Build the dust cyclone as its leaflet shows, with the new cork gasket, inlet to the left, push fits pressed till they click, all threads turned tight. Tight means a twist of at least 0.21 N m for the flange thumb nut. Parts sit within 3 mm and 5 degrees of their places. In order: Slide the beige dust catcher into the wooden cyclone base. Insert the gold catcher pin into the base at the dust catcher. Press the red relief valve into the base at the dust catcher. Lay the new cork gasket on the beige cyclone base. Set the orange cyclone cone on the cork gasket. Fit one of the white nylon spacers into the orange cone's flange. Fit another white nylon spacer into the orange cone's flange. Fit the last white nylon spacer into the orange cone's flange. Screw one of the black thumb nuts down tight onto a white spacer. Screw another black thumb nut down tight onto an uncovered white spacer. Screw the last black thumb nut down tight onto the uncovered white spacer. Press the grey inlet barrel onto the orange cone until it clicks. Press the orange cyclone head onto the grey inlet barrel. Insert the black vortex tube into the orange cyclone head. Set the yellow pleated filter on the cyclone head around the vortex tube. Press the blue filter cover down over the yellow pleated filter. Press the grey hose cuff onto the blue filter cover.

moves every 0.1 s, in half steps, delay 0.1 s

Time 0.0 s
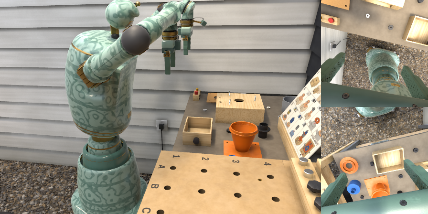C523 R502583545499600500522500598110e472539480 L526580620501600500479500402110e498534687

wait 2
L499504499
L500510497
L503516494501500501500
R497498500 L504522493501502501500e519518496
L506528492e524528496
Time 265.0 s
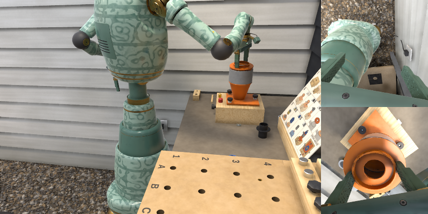C523 R594599610504600507433508426080e555563548 L431649682510599494555499583110e386562633

R499502496493500504500
R499504499489500505500
R500504500490500504500
R500504500494500503500
R500506500
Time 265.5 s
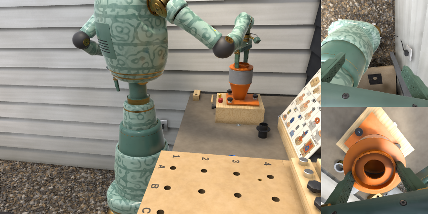C523 R594600610501600501432501426080e557561549 L431649682510599494555499583110e386562633

R500506500
hold
hold
R500508500
R500514500
R500520500
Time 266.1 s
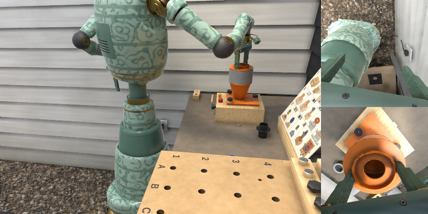C523 R594601610500600500432500426080e557561550 L431649682510599494555499583110e386562633

R500526500
R500526500
hold
hold
R500512500
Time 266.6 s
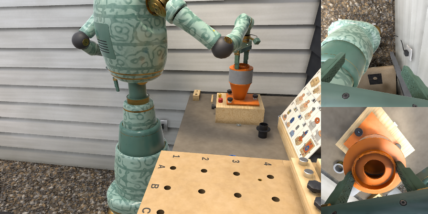C523 R594601610501600500432501426080e557562551 L430649682510599494555499583110e386562633

R500504500
R500502500
R500502500500500500512
hold
hold
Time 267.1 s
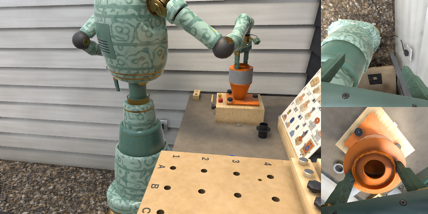C523 R595601610501600500432500426091e557562550 L431649682510599494555499583110e386562633

hold
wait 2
R504476496
R516454488
R549462465e513478493
R580488442501500501497e504494499
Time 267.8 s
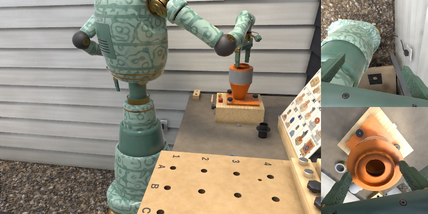C523 R596597609501600500432500426092e559558549 L431649682510599494555499583110e386562633

R586516425e494506497
R573536415499500499495
R540560411
R511578413500500497493
R496588414
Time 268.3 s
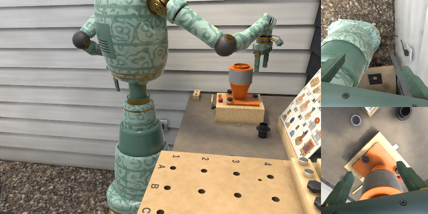C523 R614602589499600500433500426084e557559547 L431649682510599494555499583110e386562633

R490590413499500499494
R487592413
R487590416500502500494
R486592417
R487592419499500499495
